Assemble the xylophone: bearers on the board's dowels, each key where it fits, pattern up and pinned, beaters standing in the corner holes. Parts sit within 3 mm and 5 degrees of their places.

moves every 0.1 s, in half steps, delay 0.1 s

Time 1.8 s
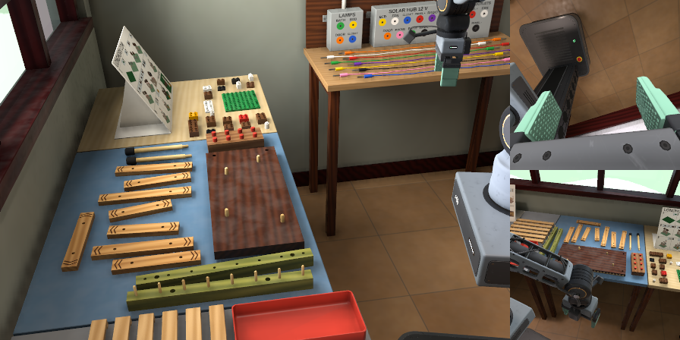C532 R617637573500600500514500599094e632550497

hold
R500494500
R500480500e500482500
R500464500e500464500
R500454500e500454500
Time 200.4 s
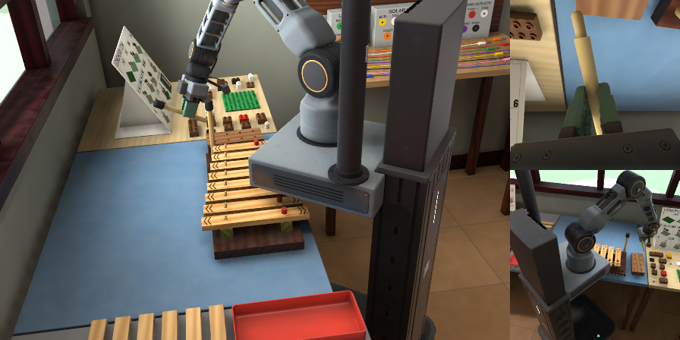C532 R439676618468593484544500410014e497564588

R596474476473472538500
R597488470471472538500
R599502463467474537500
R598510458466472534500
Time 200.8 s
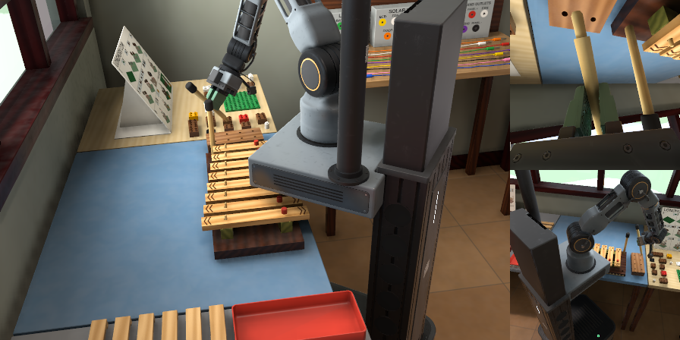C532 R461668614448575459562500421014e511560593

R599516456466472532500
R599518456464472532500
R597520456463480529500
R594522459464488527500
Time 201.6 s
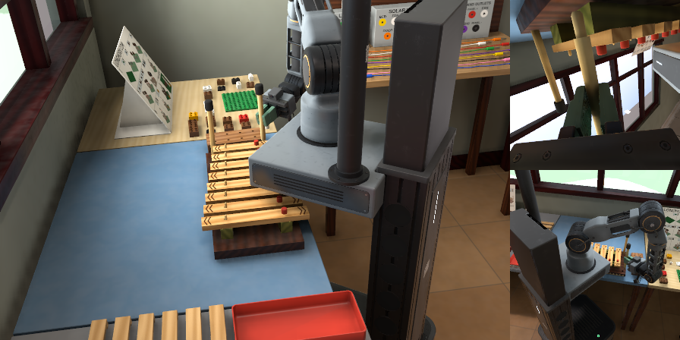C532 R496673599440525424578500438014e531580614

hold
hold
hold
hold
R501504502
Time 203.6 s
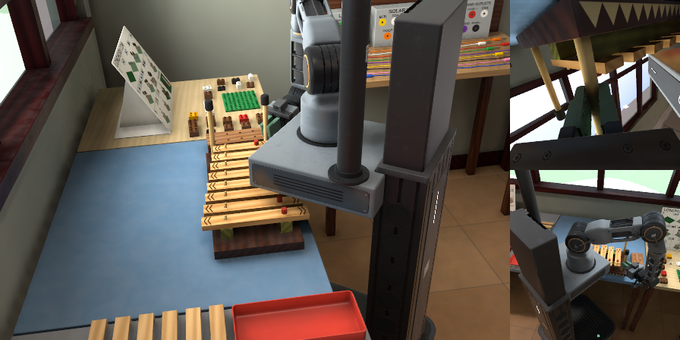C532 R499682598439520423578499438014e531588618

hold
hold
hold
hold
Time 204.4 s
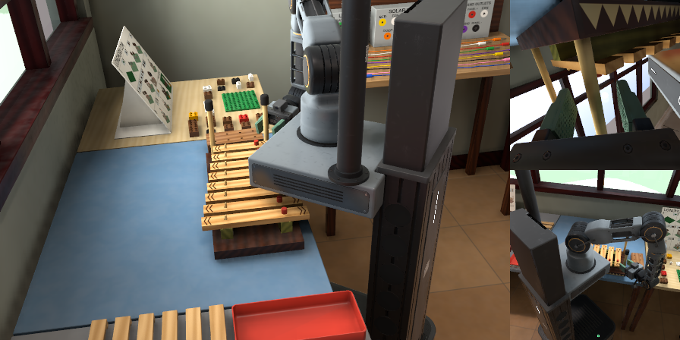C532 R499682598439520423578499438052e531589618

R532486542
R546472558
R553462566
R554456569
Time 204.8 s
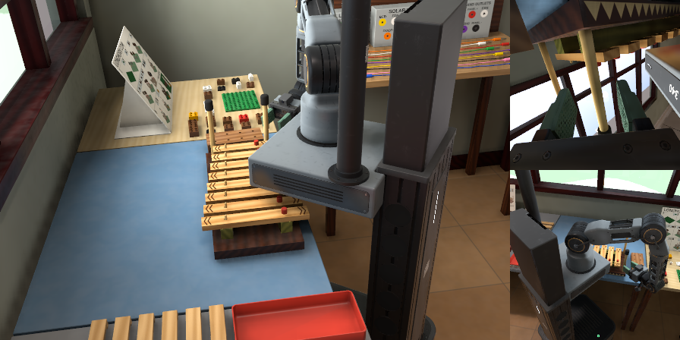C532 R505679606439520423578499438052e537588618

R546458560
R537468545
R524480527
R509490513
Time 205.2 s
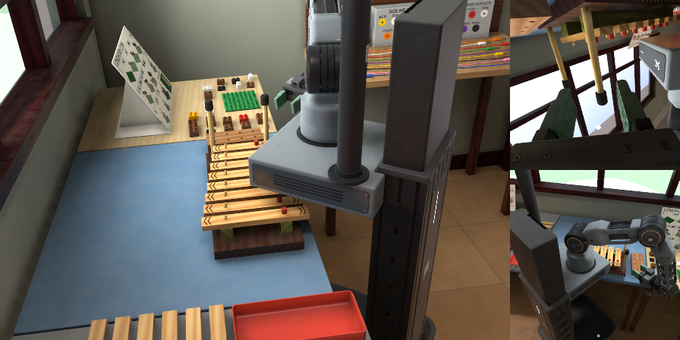C532 R514672617439520423578500438052e543585617

hold
hold
hold
hold
hold
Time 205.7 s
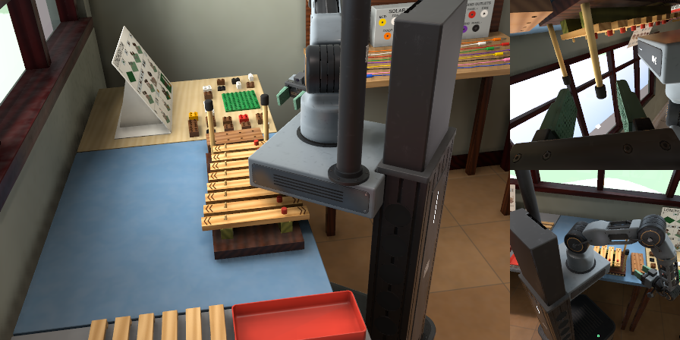C532 R516670620439520423578500438052e544585617

R501502498
hold
hold
hold
hold
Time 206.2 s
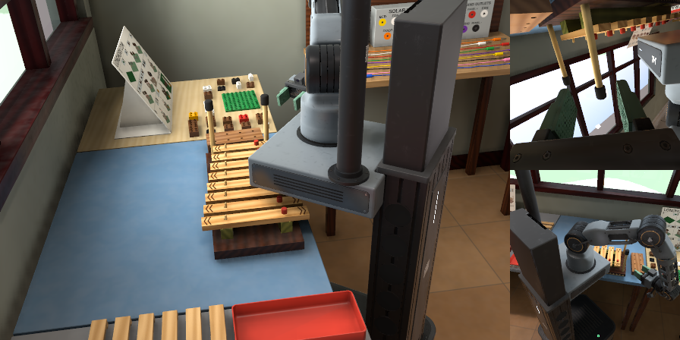C532 R516670619439520423578500438052e544585617

hold
hold
hold
hold
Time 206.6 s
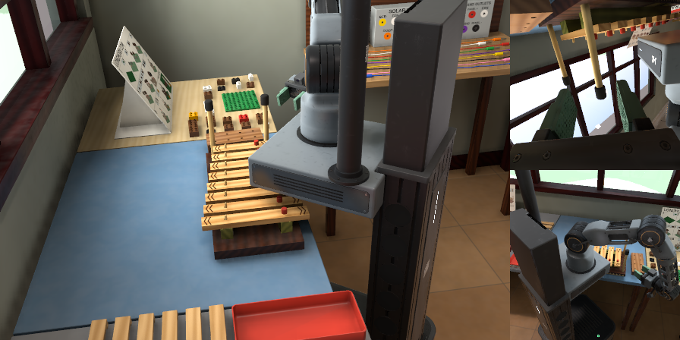C532 R516670619439520423578500438052e544585617

hold
hold
hold
hold
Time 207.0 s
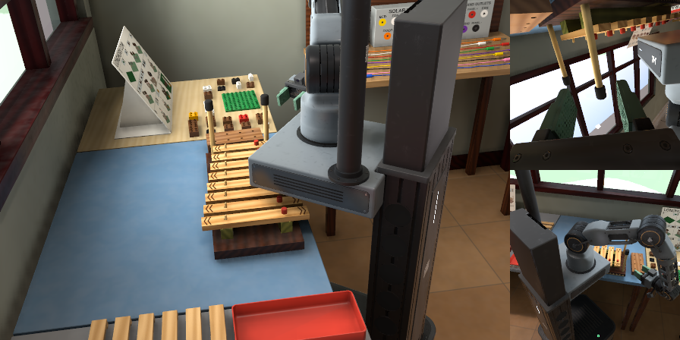C532 R516670619439520423578500438052e544585617

done
